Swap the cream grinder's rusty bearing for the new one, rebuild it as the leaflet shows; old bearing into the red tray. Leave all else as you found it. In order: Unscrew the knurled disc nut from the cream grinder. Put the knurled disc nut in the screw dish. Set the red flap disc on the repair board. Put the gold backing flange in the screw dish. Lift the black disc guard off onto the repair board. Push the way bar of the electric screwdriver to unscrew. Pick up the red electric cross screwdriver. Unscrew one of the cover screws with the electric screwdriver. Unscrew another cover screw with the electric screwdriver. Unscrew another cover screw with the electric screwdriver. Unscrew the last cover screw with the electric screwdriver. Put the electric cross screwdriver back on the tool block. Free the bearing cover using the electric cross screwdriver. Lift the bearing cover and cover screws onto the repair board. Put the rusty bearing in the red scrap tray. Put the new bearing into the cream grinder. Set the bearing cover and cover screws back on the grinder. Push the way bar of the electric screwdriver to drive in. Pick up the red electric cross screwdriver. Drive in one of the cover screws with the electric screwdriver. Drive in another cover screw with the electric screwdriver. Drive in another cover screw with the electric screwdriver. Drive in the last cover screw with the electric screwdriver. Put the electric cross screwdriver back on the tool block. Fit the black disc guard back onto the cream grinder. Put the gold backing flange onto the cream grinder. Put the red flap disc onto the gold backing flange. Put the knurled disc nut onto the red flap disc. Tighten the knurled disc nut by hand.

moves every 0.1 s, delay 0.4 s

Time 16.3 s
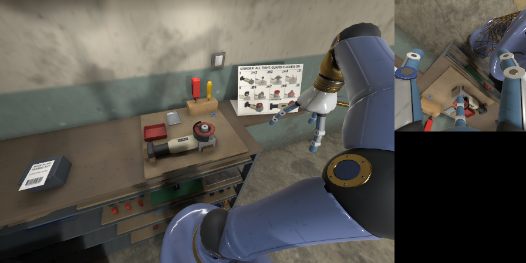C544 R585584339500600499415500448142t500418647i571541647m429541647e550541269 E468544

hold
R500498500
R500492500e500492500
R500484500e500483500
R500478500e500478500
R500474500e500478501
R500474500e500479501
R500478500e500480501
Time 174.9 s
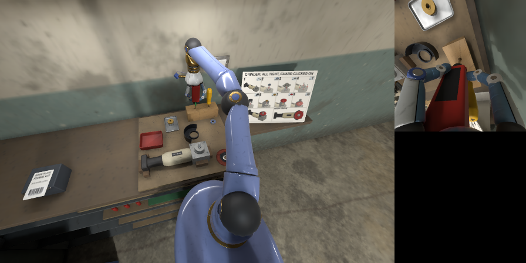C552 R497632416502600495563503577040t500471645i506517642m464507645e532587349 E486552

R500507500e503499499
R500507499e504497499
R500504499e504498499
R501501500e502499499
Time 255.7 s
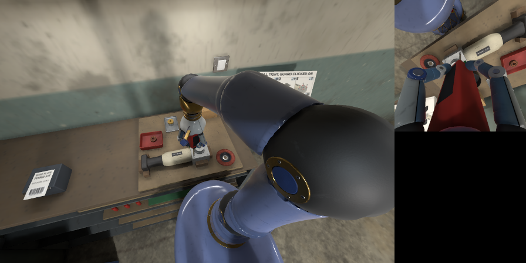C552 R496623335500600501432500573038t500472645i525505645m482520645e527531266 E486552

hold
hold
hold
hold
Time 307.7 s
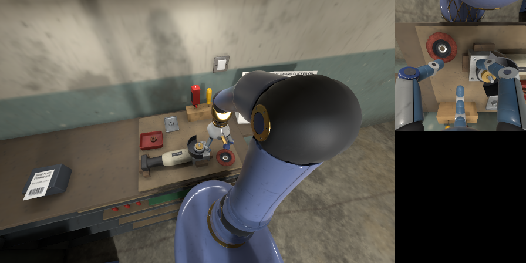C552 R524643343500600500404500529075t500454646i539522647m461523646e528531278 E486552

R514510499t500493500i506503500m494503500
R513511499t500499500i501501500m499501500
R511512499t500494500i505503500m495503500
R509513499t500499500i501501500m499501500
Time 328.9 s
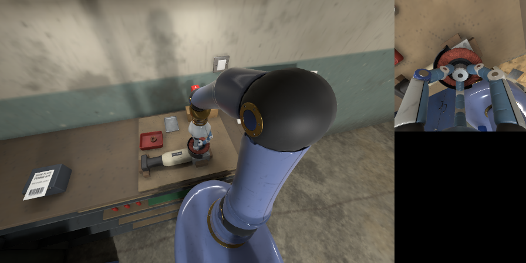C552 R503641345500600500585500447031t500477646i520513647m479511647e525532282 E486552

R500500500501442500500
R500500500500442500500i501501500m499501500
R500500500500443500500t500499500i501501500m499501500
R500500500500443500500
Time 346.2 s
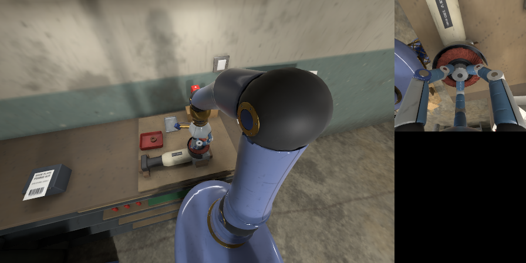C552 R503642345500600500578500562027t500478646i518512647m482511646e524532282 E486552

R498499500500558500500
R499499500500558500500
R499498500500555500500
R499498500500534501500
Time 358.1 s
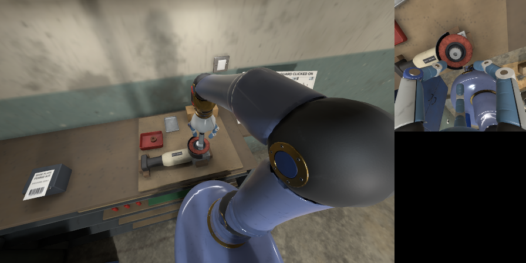C552 R506622338499600500581501442062t500461647i534520647m466519647e530531265 E486552

R506484490499491500500t500494500i505503500m494504500
R506484490500491500500t500498500i502501500m498501500
R505485490500491499500t500494500i505503500m495503500
R504487491500492499500
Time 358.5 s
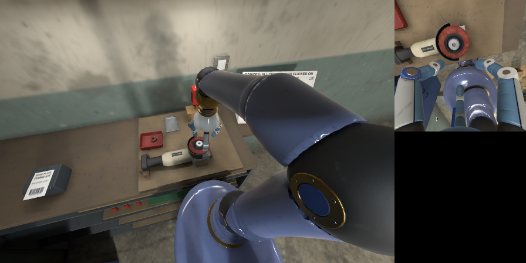C552 R508616333499600500589501454071t500456647i538522647m462521647e533532258 E486552

R503492495499495500500
Ri502501500
Rm499501500
hold
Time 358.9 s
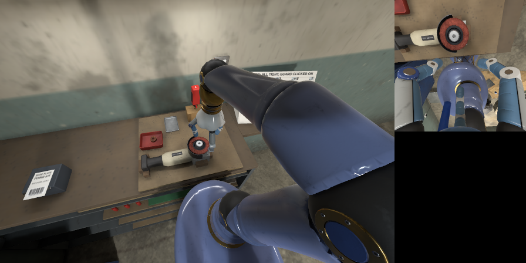C552 R511609329500600501594501466081t500451647i542524647m458524647e536533252 E486552

hold
hold
hold
hold
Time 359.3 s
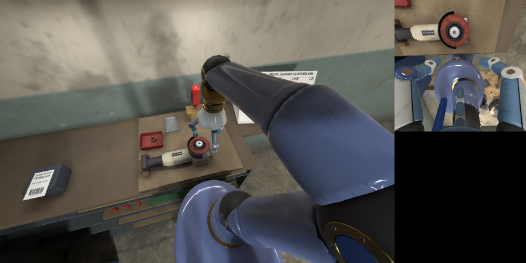C552 R511608328499600500594501467084t500450647i543525647m457525647e536533252 E486552

hold
hold
hold
hold
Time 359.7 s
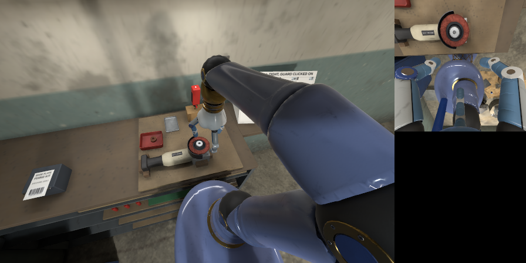C552 R511608328499600500594500467084t500450647i543525647m457525647e536533252 E486552

hold
hold
hold
hold
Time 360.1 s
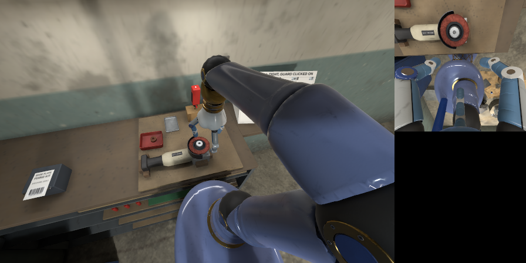C552 R511608328499600500594500467084t500450647i543525647m457525647e536533252 E486552

done
